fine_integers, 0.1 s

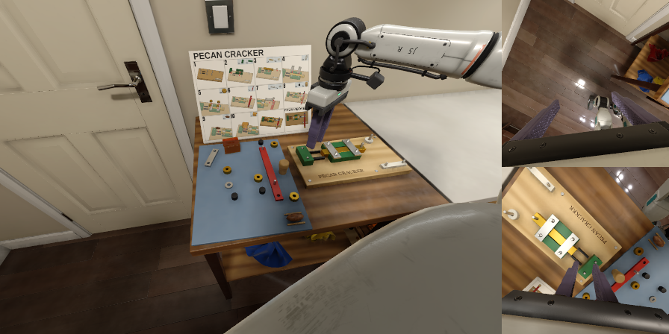R 435 -428 91, 0 -1 -100, -28 96 -1, 34. L 347 349 191, 1 0 -100, 33 -94 0, 128. Base. Head -29 46. Camera 140 -40 439, 61 -34 -72, -49 -87 0
43540,-42812,9052,4406,-31052,115,3422,34666,34940,19059,30939,5324,77,12800,0,0,0,-5148,8012

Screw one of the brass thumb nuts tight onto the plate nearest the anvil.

45213,-38026,9052,7908,-30414,15,3422,34661,34960,18991,30931,5323,66,12800,2,-2,-1,-5143,8012
